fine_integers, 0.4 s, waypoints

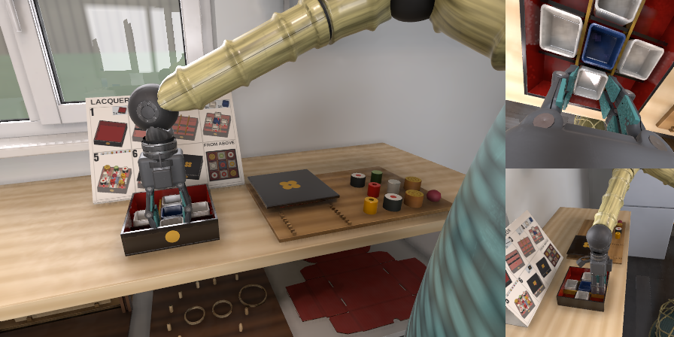R 559 352 47, -1 0 -100, 14 -99 0, 49. Base. Camera 29 233 356, 93 -10 -36, -11 -99 -3
55871,35232,4669,31316,2219,-103,4867,0,0,0

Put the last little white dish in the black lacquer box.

55901,35187,4480,31316,2219,-106,6370,1,3,1
